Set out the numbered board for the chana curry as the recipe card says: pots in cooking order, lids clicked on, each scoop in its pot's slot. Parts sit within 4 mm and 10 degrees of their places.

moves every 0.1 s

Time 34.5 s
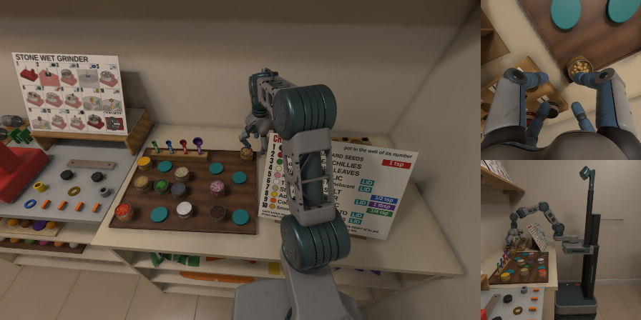C548 R519652409505599509477492597068t500457657i543500657m500543657r457500657e528563335 E505548

R448500477503493497500
R449500477502492498500
R448500477502492498500
R448500477503492497500
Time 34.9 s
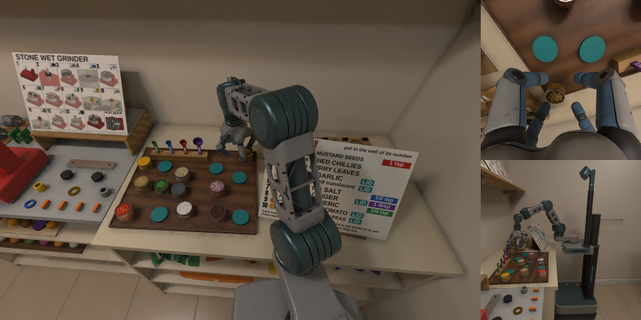C548 R495652398508599515465489593068t500457657i543500657m500543657r457500657e517560328 E505548

R448500477503492497500
R448500476503493497500
R449500477503493498500
R449500477503493498500
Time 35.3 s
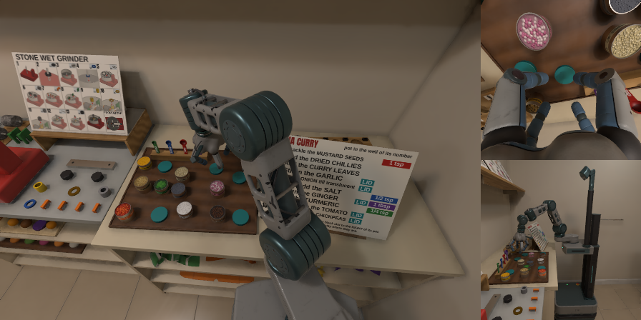C548 R474652389510597520455486588068t500457657i543500657m500543657r457500657e505561322 E505548

R449500477503493497500
R448500477503493497500
R448500477502493498500
R449500476502493498500
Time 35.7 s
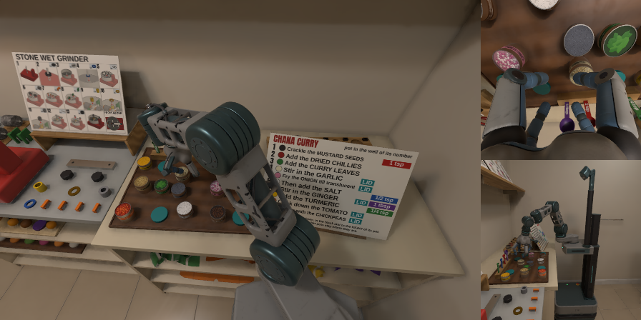C548 R455652380511596524447485583068t500457657i543500657m500543657r457500657e492563317 E505548

R449500477503493498500
R449500477503494498500
R453501479502495498500
R466506485502496498500
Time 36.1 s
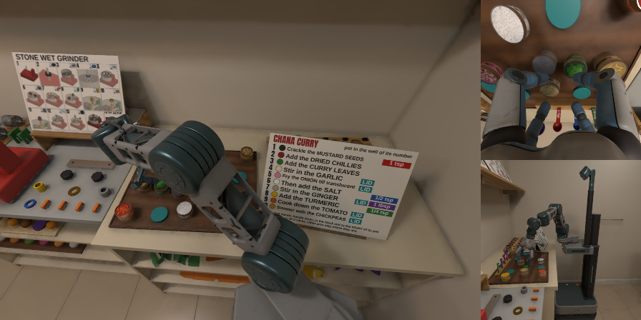C548 R434652371512595528439484578068t500457657i543500657m500543657r457500657e477569311 E505548

R481511491502497499500
R493509497
hold
hold
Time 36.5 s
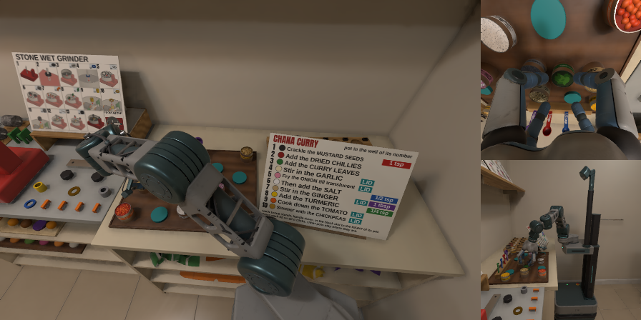C548 R426656367512594531436484575068t500457657i543500657m500543657r457500657e473572309 E505548

R500500500
hold
R500505500
R500512500
R500519500
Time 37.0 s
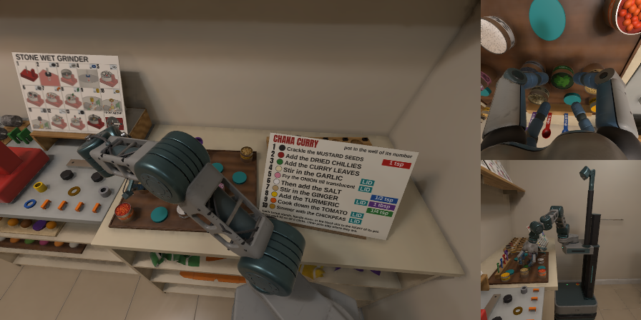C548 R426658367512594531436484575068t500457657i543500657m500543657r457500657e472573310 E505548

R500522500
R500521500
R500518499
R500511500
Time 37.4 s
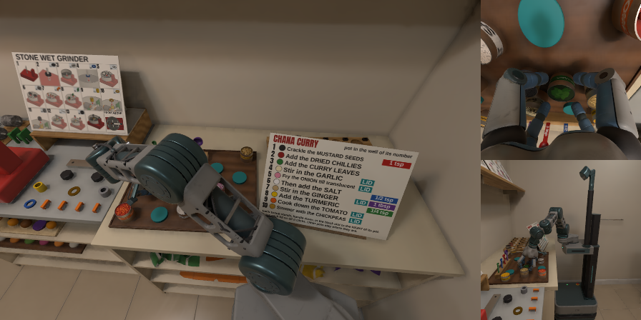C548 R426666367512594531436484575068t500457657i543500657m500543657r457500657e471575311 E505548

R500505500
hold
hold
Rt500505500i495500500m500495500r505500500
Rt500511500i489500500m500489500r511500500
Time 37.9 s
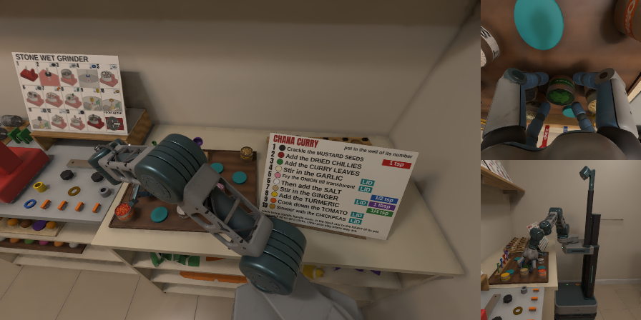C548 R426668367512594531436484575066t500457657i543500657m500543657r457500657e471576311 E505548

Rt500511501i489500501m500489501r511500501
Rt500511500i489500500m500489500r511500500
Rt500501499i497500499m500498499r502500499
Rt500506497i488500495m500490496r511500496
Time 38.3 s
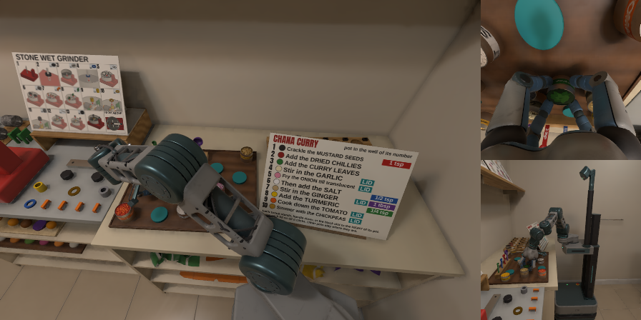C548 R426668367512595531436484575049t500466658i535500659m500535658r465500658e471575311 E505548

Rt500512494i480500490m500481491r519500491
Rt500514494i477500490m500479491r522500491
R501498500
R501488500
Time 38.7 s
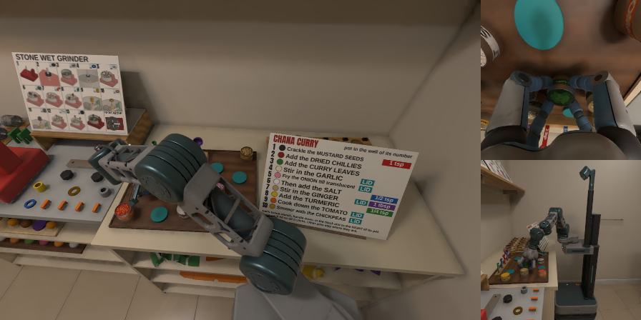C548 R426668367512595531436484575047t500467656i534500657m500533657r467500657e471575311 E505548

R502476500
R507463504
R516458509499500500500
R530466517498501501500
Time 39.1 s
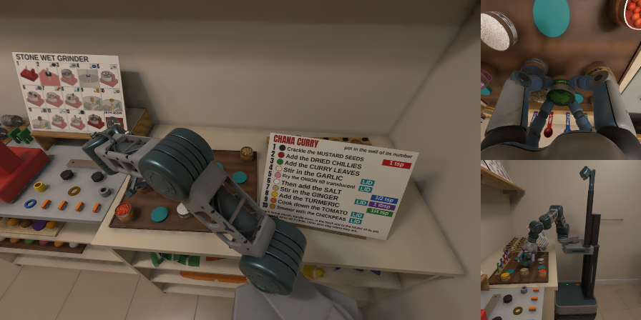C548 R430654369511595530436484575047t500467656i534500657m500533657r467500657e476570310 E505548

R541479523
R548491527499502500500
R548497527499501500500
R548500527498501500500
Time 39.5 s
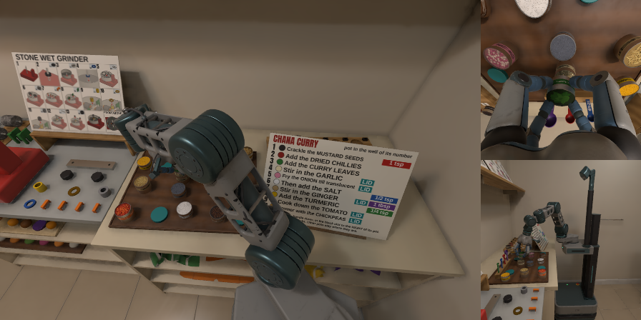C548 R445649378511595529437484576047t500467656i534500657m500533657r467500657e489564315 E505548

R549500527498502500500
R549500527498502501500
R548499527
R549499527498501501500
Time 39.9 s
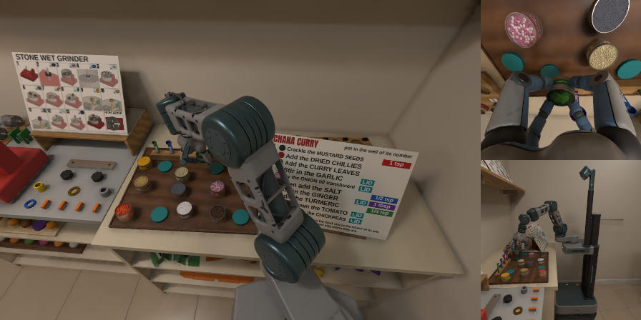C548 R468649391511596526439486578047t500467656i534500657m500533657r467500657e501562321 E505548

R549499527
R549500526499502501500
R549500525499502501500
R550500524
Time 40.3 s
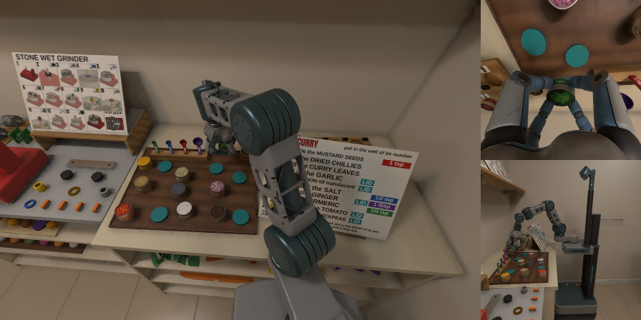C548 R488649402510597524441487580047t500467656i534500657m500533657r467500657e512561327 E505548

R551500523498501500500
R552499521498501501500
R552499519498502501500
R553499517
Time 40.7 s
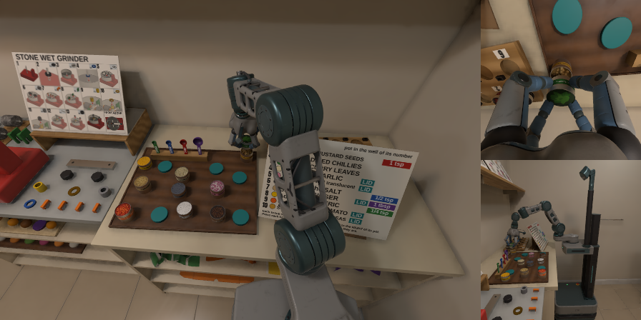C548 R509649410510597521442488581047t500467656i534500657m500533657r467500657e523562332 E505548

R553500516499501501500
R553500515499501501500
R554500513499502501500
R554499513499502500500
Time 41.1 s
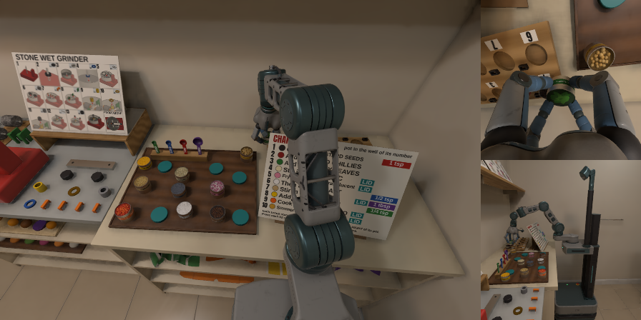C548 R531649417509598519444489582047t500467656i534500657m500533657r467500657e535563337 E505548

R554499512499501500500
R554500512499501501500
R554500512499502501500
R554500513
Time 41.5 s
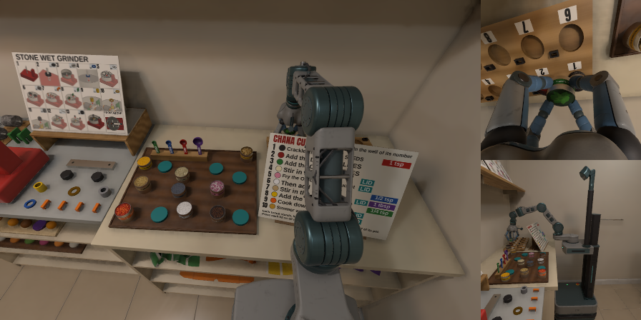C548 R553649422508598517446490583047t500467656i534500657m500533657r467500657e546566341 E505548

R554500513499501500500
R555500512499501501500
R553501512499501501500
R548510511499501500500
